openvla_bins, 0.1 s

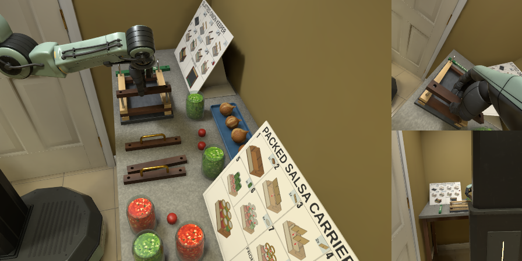R -193 -147 989, -2 73 68, -20 -67 71, 20, tips 20 37 148, 31 76 150, 9 77 149, -14 52 68. Base. Camera 711, 2 -73 -68

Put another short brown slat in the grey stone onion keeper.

128 130 129 128 124 124 11 128 128 128 128 128 128 128 128 128 128 128 128 128 128 128
